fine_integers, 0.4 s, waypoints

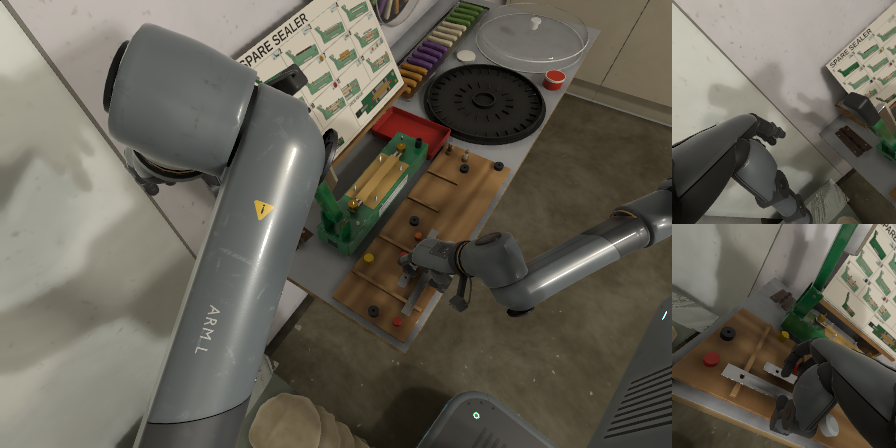R 421 -105 883, 1 0 -100, 100 -3 1, 14, tips 17 25 107, 26 67 109, 6 44 75, -13 40 67. L 583 167 1312, 0 0 -100, -100 0 0, 96, tips 17 13 122, 29 -106 123, 6 -107 125, -18 -107 121. Base. Camera 268 260 1660, 41 -37 -83, -74 -67 -7
42119,-10549,88284,22486,21909,123,1434,1746,2471,10727,2583,6733,10884,560,4378,7512,-1309,4010,6669,58332,16702,131207,-22228,22197,-37,9600,1694,1267,12195,2906,-10599,12348,560,-10691,12459,-1799,-10701,12100,0,0,0

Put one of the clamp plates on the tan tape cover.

42119,-10549,86684,22371,21802,204,1383,1662,2524,10782,2559,6751,10891,560,4380,7524,-1311,4010,6681,58270,16688,131219,-22228,22206,2,9600,1694,1267,12195,2906,-10599,12348,560,-10691,12459,-1799,-10701,12100,2,-7,1
